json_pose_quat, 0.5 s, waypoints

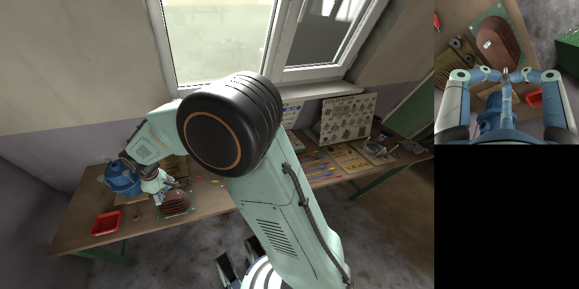R 395 262 857, 0 0 -100, -32 95 0, 16, tips 0 -18 132, 12 8 132, -14 9 133. Base. Head -26 46. Camera 51 175 1428, 63 -30 -72, -44 -90 0
{"arm": {"position": [0.395, 0.262, 0.857], "rotation": [0.003, -0.160, 0.987, 0.002], "gripper": 0.016, "thumb": [0.000, -0.018, 0.132], "index": [0.012, 0.008, 0.132], "middle": [-0.014, 0.009, 0.133]}, "base": [0.000, 0.000, 0.000], "head": [-0.451, 0.800]}

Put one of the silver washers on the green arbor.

{"arm": {"position": [0.395, 0.262, 0.842], "gripper": 0.002, "thumb": [0.000, -0.016, 0.131], "index": [0.010, 0.007, 0.130], "middle": [-0.012, 0.007, 0.132]}}
